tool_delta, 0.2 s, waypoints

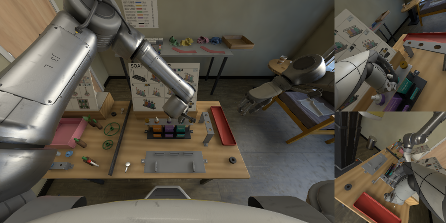R 382 412 340, 0 100 0, -99 0 -10, 28, tips 15 29 134, 25 72 135, 7 73 135, -11 43 71. L 84 534 388, -1 100 1, -41 0 -91, 29, tips 15 -27 134, 26 -72 135, 6 -73 135, -12 -47 60. Base. Head 0 50. Camera 685, 0 77 64, 100 0 0

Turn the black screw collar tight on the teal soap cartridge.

R499500500500500500501t500500500i500500500m500500500r500500500 L499500500499500448503t500502500i500497500m500498500r500501500 B500500500 E500500
